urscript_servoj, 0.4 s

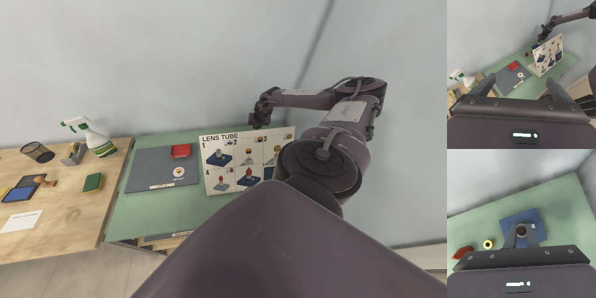R joints 83 96 -109 85 -44 -16 -47, 380 -692 114, 25 -38 -89, -84 -55 0, 19. L joints 107 58 -67 99 -70 43 -109, 488 108 564, 12 -81 -57, -99 -9 -7, 110. Torso joints 841. Base. Head -50 51. Camera 104 -60 707, 41 -49 -77, -77 -64 0
servoj([1.4473, 1.6824, -1.9101, 1.4752, -0.7672, -0.2818, -0.8126]) # right
rq_move(212) # right
servoj([1.8667, 1.0091, -1.1748, 1.7271, -1.2288, 0.7545, -1.9097]) # left
rq_move(0) # left
set_torso([0.841])
set_base([0.000, 0.000, 0.0000])
set_head([-0.8745, 0.8818])

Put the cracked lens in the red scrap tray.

servoj([1.4741, 1.6942, -1.8439, 1.5231, -0.8646, -0.3135, -0.8020]) # right
rq_move(226) # right
servoj([1.8666, 1.0097, -1.1754, 1.7260, -1.2292, 0.7554, -1.9114]) # left
